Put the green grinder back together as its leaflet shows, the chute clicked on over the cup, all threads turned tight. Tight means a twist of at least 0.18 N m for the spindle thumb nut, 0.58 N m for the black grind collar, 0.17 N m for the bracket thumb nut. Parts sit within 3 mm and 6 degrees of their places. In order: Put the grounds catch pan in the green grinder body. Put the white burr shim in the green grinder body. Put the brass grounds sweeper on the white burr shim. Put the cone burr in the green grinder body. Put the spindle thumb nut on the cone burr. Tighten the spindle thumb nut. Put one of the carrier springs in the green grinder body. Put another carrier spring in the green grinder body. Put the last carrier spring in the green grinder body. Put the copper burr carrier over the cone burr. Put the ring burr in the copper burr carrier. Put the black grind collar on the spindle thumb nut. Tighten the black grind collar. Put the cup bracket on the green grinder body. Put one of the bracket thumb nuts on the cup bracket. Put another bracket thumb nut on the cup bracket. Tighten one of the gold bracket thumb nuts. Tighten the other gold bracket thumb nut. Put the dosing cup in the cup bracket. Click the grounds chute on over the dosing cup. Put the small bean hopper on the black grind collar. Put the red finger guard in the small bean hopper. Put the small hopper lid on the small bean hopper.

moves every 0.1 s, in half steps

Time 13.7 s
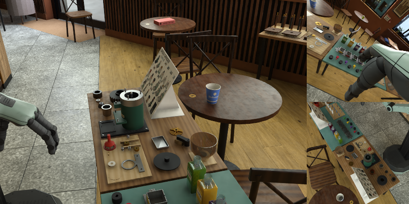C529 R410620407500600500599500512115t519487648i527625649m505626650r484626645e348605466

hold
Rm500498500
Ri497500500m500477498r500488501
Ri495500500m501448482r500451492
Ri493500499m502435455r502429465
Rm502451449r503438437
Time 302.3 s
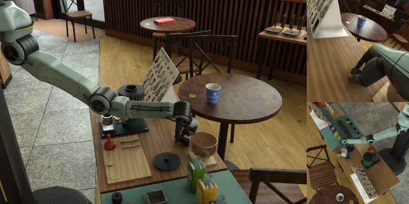C529 R526712542477596514564504577009t520536648i521577650m507553589r487548580e440655530

Rt500503500i500496500
Rt500503500i500501500
Rt500505499i500495499m500500499r500500499
Rt501517494i502483494m500500496r500500497
Rt503528489i505471488r500500496
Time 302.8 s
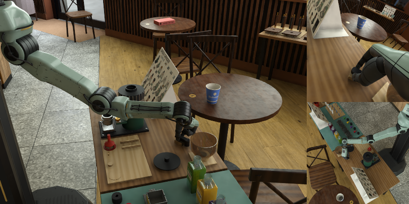C529 R526712542477596514564504577005t520540648i521575650m508553588r487548578e440655530

Rt503530487i506469486m500500496
Rt503530488i506469487m500500496r500500496
hold
Rm500500496r500500497
Rm500500496r500501497
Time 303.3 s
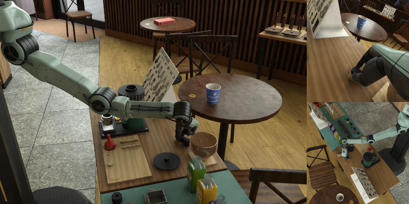C529 R526712542477596514564504577004t520540648i521574649m508553582r487548573e440655530

R500498500
R500492500m500500497r500501497e501488498
R500482500m500500497r500501497e501478498
R500470500e501470498
R498462499m500501497r500501498e500464500
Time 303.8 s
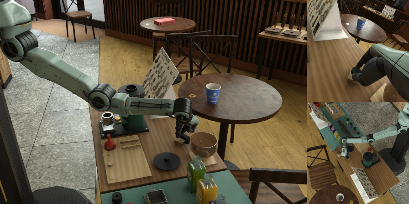C529 R526707542477596514564504577004t520540648i521574649m508553577r487550569e440651530

R500454500e500456500
R500450500r500502499e500454500
R500446500e500456500
R500450500e500458500
R500458500e500458500
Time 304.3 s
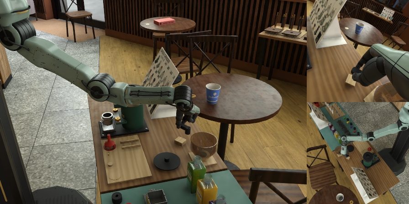C529 R526693542477596513564504577005t520540648i521574649m508554576r487552568e440639530

R500460500e500456500
R500458500e500456500
R500456500e500456500
R500456500e500456500
R500456500e500456500
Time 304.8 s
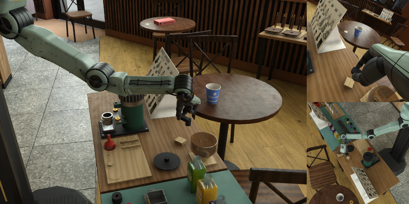C529 R526682542477596514564504577005t520540648i521574649m508554576r487552568e440627530

R500456500e500456500
R500456500e500456500
R500456500e500458500
R499458502e500460500
R499460502e500458500
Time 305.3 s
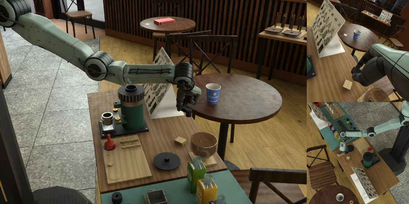C529 R526670542477596514564504577005t520540648i521574649m508554576r487552568e440615530

R500458500e500456500
R500458500e501456498
R500456500e500456500
R500454500e500456500
R500456500e500456500
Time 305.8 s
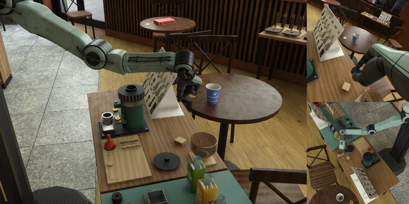C529 R526658542477596514564504577005t520540648i521574649m508554576r487552568e440603530

R500462500e500458500
R500472500e500460500
R500482500e500472500
hold
hold
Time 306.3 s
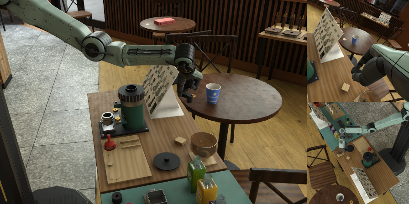C529 R526653542477596514564504577005t520540648i521574649m508554576r487552568e440595530

R500498500
hold
hold
R485500494498506499500
R471500486497514498500
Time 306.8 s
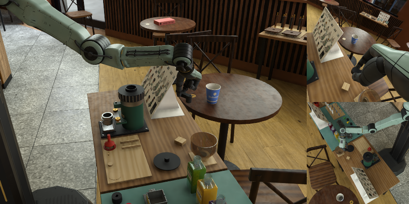C529 R524653541478597513567505574005t520540648i521574649m508554576r487552568e438598530

R463504481496518500500
R457504478496522500500
R453508478497524498500
R451510477496524500500
R448508475496526500500
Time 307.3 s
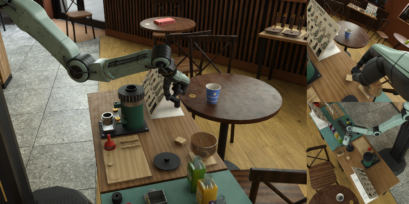C529 R512654535483598513582506558005t520540648i521574649m508554576r487552568e422617531

R441510471494530499500
R436512468494532499500
R429512466496536500500
R423514465497540498500
R418516467495544497500
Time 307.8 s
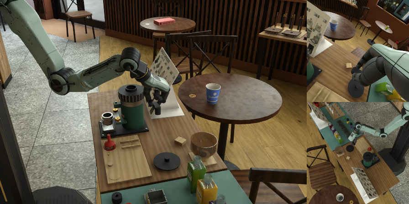C529 R493657526491599514597505526005t520540648i521574649m508554576r487552568e400634534

R413518475495550497500
R411520486495556497500t505530488
R412520500497558498500
R418520515498556496500
R427522532499556497500
